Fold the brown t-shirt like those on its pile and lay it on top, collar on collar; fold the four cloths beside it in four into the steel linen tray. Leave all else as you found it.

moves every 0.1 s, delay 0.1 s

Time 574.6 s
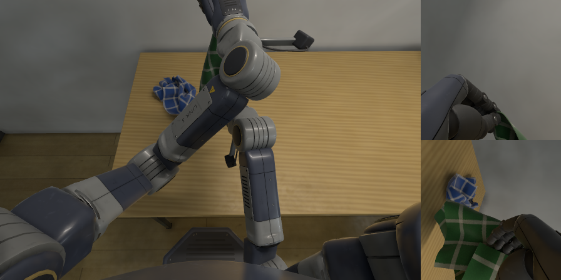C560 R507618351535557574410501543056t515512624i521582625m504582626r488582622l472584609e521626238 L502561366488561579515579441000t519451623i522442628m505459621r488453621l473452609e462609293 E500560

hold
hold
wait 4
R497500499
R494500499
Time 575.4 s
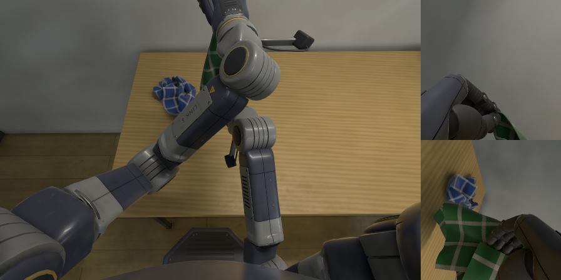C560 R507618351535557574410501543056t515512624i521582625m504582626r488582622l472584609e521625238 L502561366488561579515579441000t519451623i522442628m505459621r488453621l473452609e462609293 E500560

R491499499
R489499500
R491500501501501500500
R495500503501502500500
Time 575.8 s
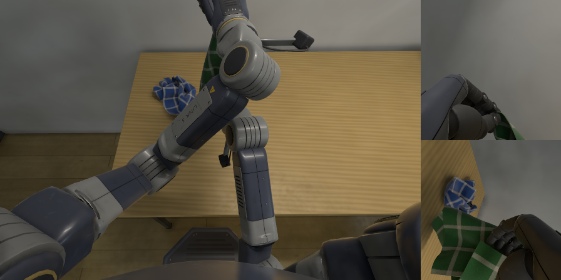C560 R503618351536556574410500543056t515512624i521582625m504582626r488582622l472584609e518624238 L502561366488561579515579441000t519451623i522442628m505459621r488453621l473452609e463609293 E500560

R498500505501503499500
R500501507502504499500
R500501506502504499500
R501500504502503499500
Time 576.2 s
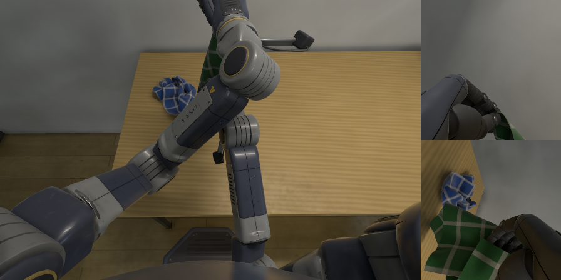C560 R503618354541555573412501548056t515512624i521582625m504582626r488582622l472584609e514623238 L502561366488561578515579441000t519451623i522442628m505459621r488453621l473452609e462609293 E500560

R500499502
R500500500
hold
hold
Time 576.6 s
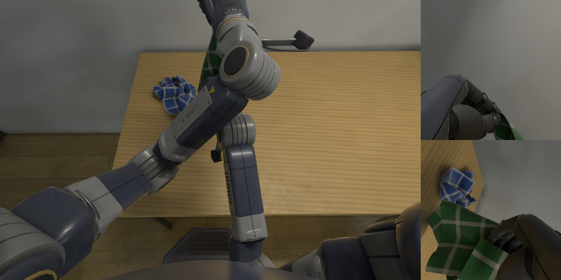C560 R503618355542553573413500549056t515512624i521582625m504582626r488582622l472584609e514622238 L502561366488561579515579441000t519451623i522442628m505459621r488453621l473452609e462609293 E500560

hold
hold
hold
hold
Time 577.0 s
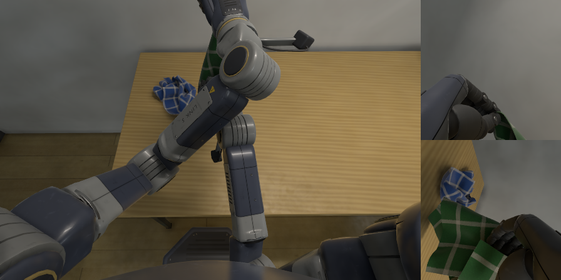C560 R503618355542553574413500549056t515512624i521582625m504582626r488582622l472584609e514623238 L502561366488561579515579441000t519451623i522442628m505459621r488453621l473452609e462609293 E500560

hold
hold
hold
hold
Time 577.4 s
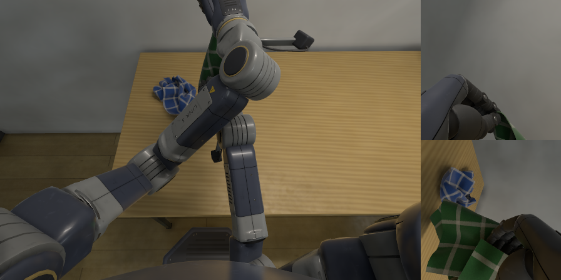C560 R503618355542553573413500549056t515512624i521582625m504582626r488582622l472584609e514623238 L502561366488561579515579441000t519451623i522442628m505459621r488453621l473452609e462609293 E500560

hold
hold
hold
hold
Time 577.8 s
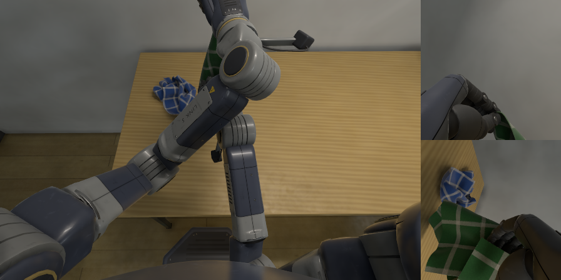C560 R503618355542553573413500549056t515512624i521582625m504582626r488582622l472584609e514623238 L502561366488561579515579441000t519451623i522442628m505459621r488453621l473452609e462609293 E500560

hold
hold
hold
hold
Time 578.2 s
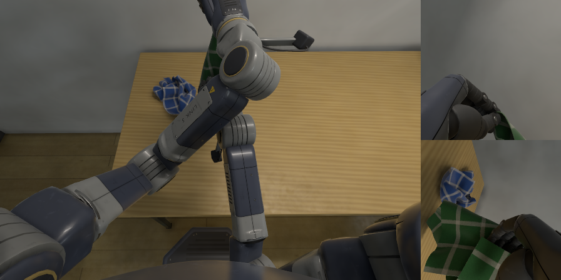C560 R503618355542554573413500549056t515512624i521582625m504582626r488582622l472584609e514623238 L502561366488561579515579441000t519451623i522442628m505459621r488453621l473452609e462609293 E500560

hold
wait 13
R500499498t500507500i500495500m500495500r500495500l500496500
R499499498
R499500497i500495500m500495500r500495500l500496500
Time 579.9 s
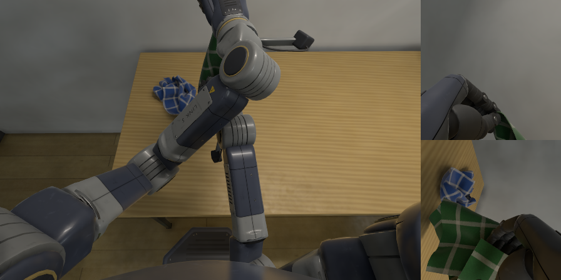C560 R503618355542554573413500549048t515516624i521579625m504579626r488579622l473581609e514623238 L502561366488561579515579441000t519451623i522442628m505459621r488453621l473452609e462609293 E500560

R498500497t500504500i500495500m500494500r500495500l500496500
Rt500503500i500495500m500494500r500495500l500496500
R499499498t500503500i500495500m500494500r500495500l500496500
R499499497t500503500i500495500m500494500r500494500l500496500
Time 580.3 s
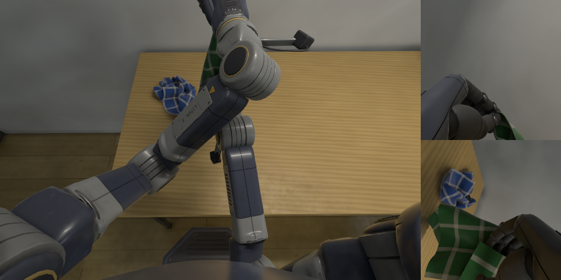C560 R502618354542553574413500549037t515520624i521573625m504572626r488573622l472576609e514623238 L502561366488561579515579441000t519451623i522442628m505459621r488453621l473452609e462609293 E500560

R499500497t500504500i500495500m500494500r500494500l500496500
R499500497t500504500i500495500m500494500r500494500l500496500
Rt500504500i500495500m500494500r500494500l500495500
R499499497t500504500i500495500m500494500r500494500l500495500
